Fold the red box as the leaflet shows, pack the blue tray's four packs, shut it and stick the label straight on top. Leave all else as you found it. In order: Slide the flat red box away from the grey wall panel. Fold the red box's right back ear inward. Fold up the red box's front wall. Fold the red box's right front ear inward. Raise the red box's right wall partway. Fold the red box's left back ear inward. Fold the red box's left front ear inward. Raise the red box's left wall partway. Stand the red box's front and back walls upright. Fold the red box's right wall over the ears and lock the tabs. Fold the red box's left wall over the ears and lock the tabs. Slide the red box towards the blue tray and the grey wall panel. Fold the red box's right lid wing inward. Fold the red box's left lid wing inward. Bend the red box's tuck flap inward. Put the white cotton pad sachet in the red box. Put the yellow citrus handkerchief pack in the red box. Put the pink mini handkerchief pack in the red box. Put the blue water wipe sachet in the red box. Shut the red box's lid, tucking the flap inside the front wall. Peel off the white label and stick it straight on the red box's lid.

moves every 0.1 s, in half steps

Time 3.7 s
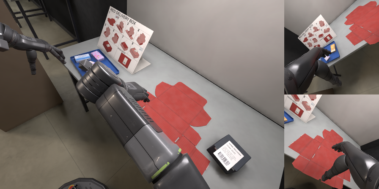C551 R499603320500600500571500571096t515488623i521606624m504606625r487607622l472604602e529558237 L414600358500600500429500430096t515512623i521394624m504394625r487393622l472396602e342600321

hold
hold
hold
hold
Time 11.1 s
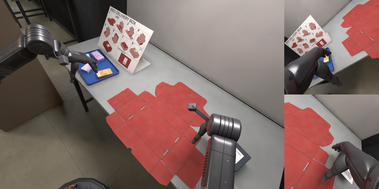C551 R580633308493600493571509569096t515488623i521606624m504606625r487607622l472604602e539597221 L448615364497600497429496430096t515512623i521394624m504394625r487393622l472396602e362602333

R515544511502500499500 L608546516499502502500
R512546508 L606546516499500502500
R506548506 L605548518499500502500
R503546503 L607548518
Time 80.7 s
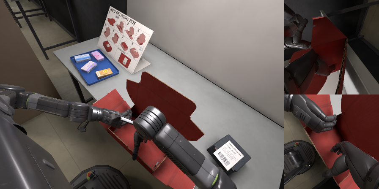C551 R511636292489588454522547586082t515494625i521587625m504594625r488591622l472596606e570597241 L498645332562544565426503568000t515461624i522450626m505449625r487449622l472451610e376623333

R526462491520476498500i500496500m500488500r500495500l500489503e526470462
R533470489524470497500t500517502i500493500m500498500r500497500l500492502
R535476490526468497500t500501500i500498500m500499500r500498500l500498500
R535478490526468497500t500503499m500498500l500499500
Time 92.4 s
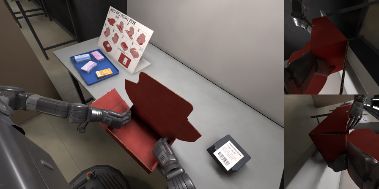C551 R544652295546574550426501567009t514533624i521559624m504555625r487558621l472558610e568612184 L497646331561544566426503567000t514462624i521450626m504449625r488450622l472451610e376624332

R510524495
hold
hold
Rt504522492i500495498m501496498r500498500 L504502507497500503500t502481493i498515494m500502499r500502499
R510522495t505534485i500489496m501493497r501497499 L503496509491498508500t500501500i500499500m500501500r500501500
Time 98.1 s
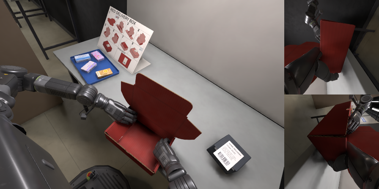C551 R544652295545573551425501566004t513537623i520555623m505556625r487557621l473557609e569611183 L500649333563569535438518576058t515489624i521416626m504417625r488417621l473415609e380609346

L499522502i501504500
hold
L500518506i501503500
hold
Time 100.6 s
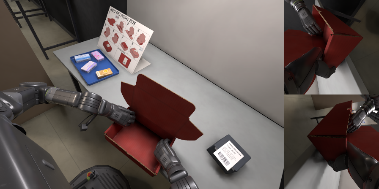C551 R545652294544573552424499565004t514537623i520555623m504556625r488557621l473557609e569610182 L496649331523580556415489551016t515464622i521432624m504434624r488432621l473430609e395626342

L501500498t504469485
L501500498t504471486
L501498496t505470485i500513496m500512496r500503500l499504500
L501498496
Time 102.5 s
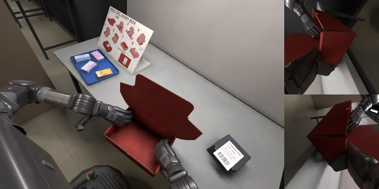C551 R545652294544573552424500565004t513536623i520554622m504556625r488557621l473557609e569610182 L494650331534574558417495556005t516459623i521438624m504439625r488439621l473438609e385623340

L502512501506500495500t500496499i500498501m500506498
L502518501504496499500t499498500i500497501m500504498
L501524502505496504500t500497499i500499500m500503498
L501528502505496506500t500495498i500501499
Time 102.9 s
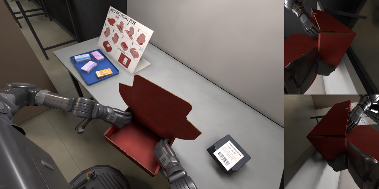C551 R544652294545572553424500565004t513537623i520554622m504556625r488557621l473557610e569610182 L494651331535572560416495554008t515462624i521436625m504441625r488440621l473438609e385625338

L501530504503498503500t502491496i500502499m500502499
L498526506501504496500t502491497
L498522508499508491500i500501500l500501500
L498522508497512489500
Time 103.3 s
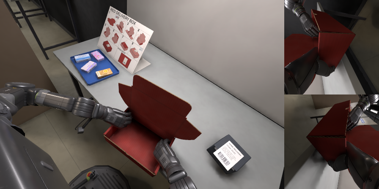C551 R544652294545572553424500565004t513537623i520554622m504556625r488557621l473558610e569610182 L494652330536573558417497556008t513463624i521438624m504441624r488440621l473438609e384623339

Rt509537480l499498499 L497522510499510491500
L495520511502508492500
hold
hold
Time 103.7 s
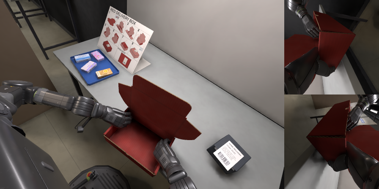C551 R544652294545572553424500565004t513537623i520554622m504556625r488557621l473558609e569611182 L495652330539573556418500557009t513464624i521438624m504442624r488440621l473439609e383622339

L497522510
hold
hold
R505506504 L496512511t504485495i500502500m500501500r500501500
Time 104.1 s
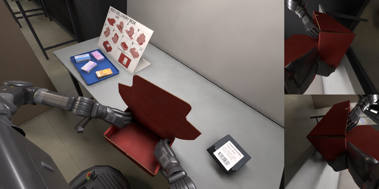C551 R544652294545572553424500565004t513537623i520554622m504556625r488557621l473558609e569611182 L495652330539573556418500557009t513464624i521438624m504442624r488440621l473439609e383622339

R509504505 L498504512502508494500t505473488i499508497m500505498r500502499
R519504512499504502500 L505500516t507463480i499514494m500508496r500504499
R532504520502506501500 L518500522502510492500
R546504527502508501500 L536502532502514494500t506465481m501510496l499501500
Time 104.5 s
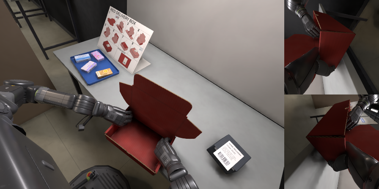C551 R546651296546572553425500566004t513537623i520555623m504556625r488558621l473558609e569611183 L496651333539573556418499558004t514461623i520442623m504442624r488442621l473439609e384622340

R556504530501510502500 L552502541500516494500i500511496r500503499
R563506534499512502500 L563502548500516494500
R563506534499512502500 L566504551500516494500
R561506533500512500500 L566504551502516494500t505464480
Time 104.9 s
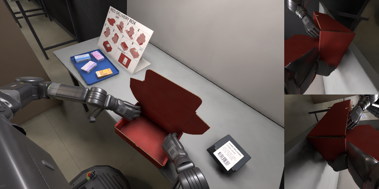C551 R555651301548572550428500570004t514537623i520555623m504556625r488558621l473558609e570610187 L507651341542573553422499562004t514461623i521443623m505443624r487442620l472440609e394621346

R561504533502512501500 L564504551502516494500
R559504533502512501500 L564504551502516492500
R559504533502510501500 L564504551500516492500m500510495
R550504528502510501500 L557504547500516492500r501503499
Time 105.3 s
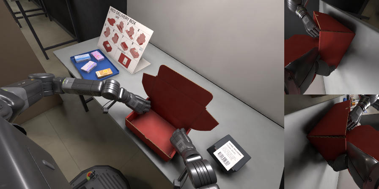C551 R565652307551572547433500574004t514537623i520555623m504556625r488558621l473558609e572610192 L520651350545574550426499567004t515461623i521443623m505443624r487442620l472440609e405619350

R541502523 L547504539502514492500
R526504512 L528504525
R515502505
Lt504465481
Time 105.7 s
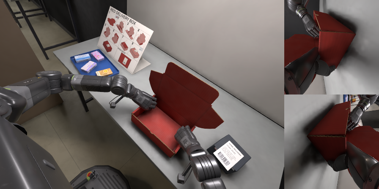C551 R570652310552573545435500576004t514537623i520555623m504556625r488557621l473558609e572610195 L527651354547574549428500570004t515461623i521443623m505443625r488442621l472440609e411617352

hold
hold
B500503500
B502513498
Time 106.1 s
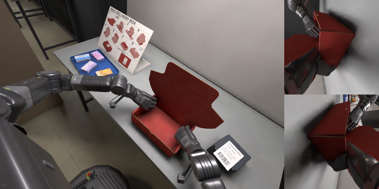C551 R570651310552572545435500576004t514537623i520555623m504556625r488557621l473558609e572610195 L527651355547573549428499570004t514461623i521442623m505443625r488442621l472440609e411617352

R504504501 B504528496
R498504506502502501500 B506541495
B507552494
R496504505l501498500 B509558493
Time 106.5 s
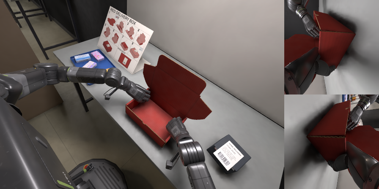C551 R560651323553572544437500577004t514537623i520555623m504556625r488558621l473558609e561611206 L517651368548573548429500571004t514461623i521442623m505443625r488442621l472440609e403617365

Lt503465481i500510496m500511494 B509560492
B508556493
B507551493
B506540495
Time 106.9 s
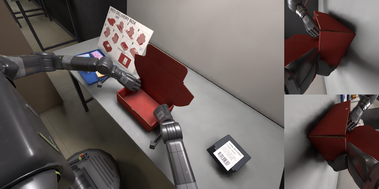C551 R547651340554572543438500579004t514537623i520555623m504556625r488557621l474558610e545610222 L505651386549574547431500572004t514461623i521442623m504443624r488442621l472440609e391617385

B504528496
B502512498
L502504494
hold
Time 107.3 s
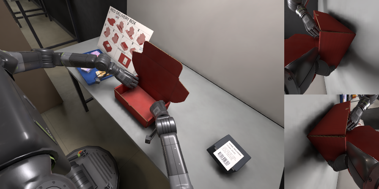C551 R544651343554572542439500579004t514537623i520555623m504556625r488557621l474558610e541610227 L503651389549573547431500573004t514461623i521442623m504443624r488442621l472440609e387617392

hold
Rl499498499
hold
hold
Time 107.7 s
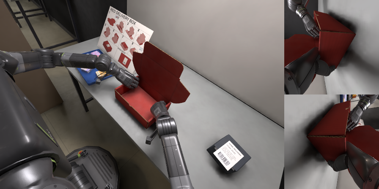C551 R544651342555572542439500579004t514537623i520555623m504556625r488557621l473558609e541610227 L503651389549573547432500573004t514461623i521442623m504443624r488442621l472440609e387617391

R500496500502492501500t507532484i500491496m500490495r500495498l500499500 L496496499499502498500t501470485i499508497m500510495
R502492499502486501500t503514495i500496498m500496498r500498499 L494494498499502496500t500487495i500503499m500504498r500501500
R506490500503482503500t500499500i500501500m500501500r500501500l500501500 L492490498499504491500t500501500i501500500m501500500r500499500
R507486498505482506500t500499500r500502500l500502500 L493488496498506493500t501501500i500499500m501499500r500499500l500499500
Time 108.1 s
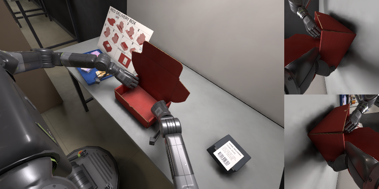C551 R545650343550573547432499574007t514535624i521557623m504557625r488558621l473558609e542607227 L502650389550573546432501573007t514463624i522441623m504442625r488441621l472440609e387617391

R507468496501486511500t500499500i500501500m500502500r500502500l500503500 L494478498494506498500t501501500i500498500m500498500r500498500l500497500
R506452495495492515500t500498500i500502500m500502500r500503500l500503500 L496468499491506501500t500501500i500498500m500498500r500497500l500496500
R502442494487498521500t500495500i500504500m500505500r500505500l500505500 L498460499488504505500t500504500i500496500m500496500r500495500l500494500
R497444491482506524500t501489500i500514501m501512499r500510500l500508500 L499458498485502508500t500513500i500487501m500489500r500490500l500490500
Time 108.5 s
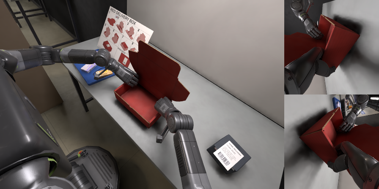C551 R546642342540580545430495571014t514532624i521560623m504562625r488563621l473563609e545601227 L502644388550577540434504575013t514466624i522437624m505438625r488437621l472434609e387614393

R494446486479512527500t501485501i500521502m500515500r500511500l499515500 L499460496486500512500t501518500i499480501m500485500r500486501l499486500
R493450483477516528500i500515502r500511501l499514500 L499466489485500514500t501520500i500478501m500484500r500487501l499483500
R493452481474516530500i500506501l499509500 L499468483486498519500t501519500i500480500m500483500r500483501l500482500
R496452480474518530500i500499500m500502500r500504500 L498466480483496520500t500519500i500484500m500482500r500481500l502487499
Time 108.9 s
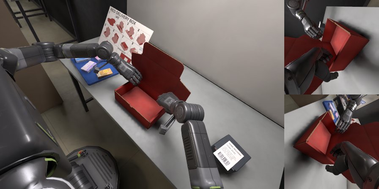C551 R544633338527592528438494579043t515519625i521577625m504575625r488575622l472578609e547595230 L502638386541586532433504574060t515489624i521411625m504417625r488418622l472412609e391610395

R503458478479522529500i500497500 L498464480483496520500t500516500i500485500m500484500r500483500l501487496
R509466478485526529500i500498500 L497466482483496520500i500492500r500489499l500492497
R518476474491530529500 L498466480485496521500t500505500i500498500
R525484474496534526500e499486475 L498468480485496521500i500503500
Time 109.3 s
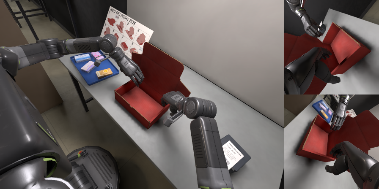C551 R546627333512598516455491589042t515518625i521575625m504576625r488576621l472578609e548592230 L501632382528593524430503571085t515502624i521401625m504404625r488404621l472402606e397606397

R527488473497536524500 L503472478486496519500i500503500
R527488475499536525500 L508476473487498517500
R526486477499534525500 L519484464488498513500
R526486477499534525500 L528492456490498512500
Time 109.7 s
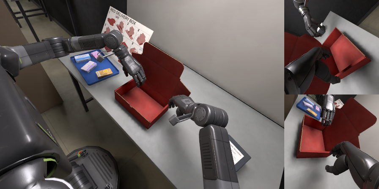C551 R551625328499599514479486597042t515518625i521575625m504576625r488576621l472578609e547590224 L503628376517597515429501570084t515503624i521403625m504404625r488404621l472402606e405603397

R524486476499534525500 L537498447491500510500
R527488475499536525500 L541500441493500508500
R524486476499536525500 L543502440494500506500
R525486478499536525500 L545504443492500506500
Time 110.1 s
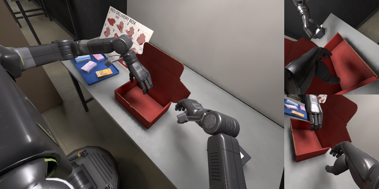C551 R556623324485598515505486599042t515518625i521575625m504576625r488576621l472578609e546589218 L511629365511599511429500570084t515503624i521403625m504404625r488404621l472402606e417603394

R523484478499534525500 L544514446491500508500
R523486478499534525500 L542526452491500508500
R523484480499534525500 L540542464491500508500
R522484482497534522500 L535554473491500508500
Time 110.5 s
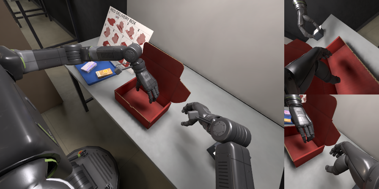C551 R560621320473594519530489595042t515518625i521575625m504576625r488576621l472578609e545587214 L519635356505600505428500570084t515503624i521403625m504404625r488403621l472402606e427605389

R525484495498530520500 L532562483491500508500
R528484511499524516500 L528564490491500508500
R535484542499514510500e515500546 L523562499491500508500
R537484564 L517556505491500508500
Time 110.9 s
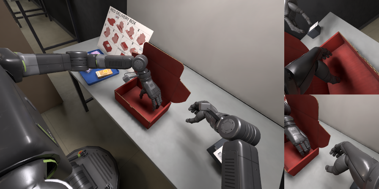C551 R567618324466591523544494590042t515518625i521575625m504576625r488576621l472578609e546587216 L525648354499600499429500570084t515503624i521403625m504404625r488403621l472402606e434609382

R523486570 L510546507494500506500
R501492559 L505536506
R478492544 L500526500
R464494529 L498520499500500500500
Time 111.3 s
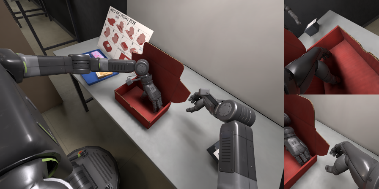C551 R567617335467592522544494590042t515518625i521575625m504576625r488576621l472578609e549587228 L526654354497600496429500570084t515503624i521403625m505405624r488403621l472402606e436611379

R460494509 L496516501m499499501
R459496492 Lm499498501
R451494477 Lm499497502
R439490473
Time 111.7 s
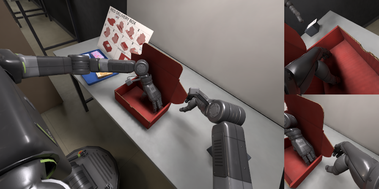C551 R559616333467592523544494589043t515518625i520577626m504576625r488576621l472578609e548587225 L527654354498600496429501570084t515503624i521403625m504406624r488403621l472402606e436611379

R431486481
R428486495i501498500 Lm499495502
R431486512i501497500
R436486524e505494516 Lt501499501m499494502
